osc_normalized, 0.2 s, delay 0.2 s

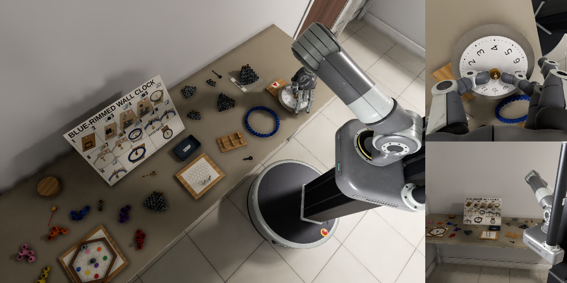R 263 -366 50, -3 8 -100, -39 92 9, 21, tips 0 -24 158, 30 94 176, 0 20 161, -30 95 176. Base. Camera 601 480 1049, 3 -43 -90, -97 -21 8

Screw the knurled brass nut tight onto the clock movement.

[0.000, -0.003, 0.001, 0.002, -0.001, 0.712, 0.73, 0.000, 0.000, 0.000, 0.000, 0.037, -0.031, 0.000, 0.000, 0.000, 0.000, 0.035, -0.027, 0.000, 0.000, 0.000]
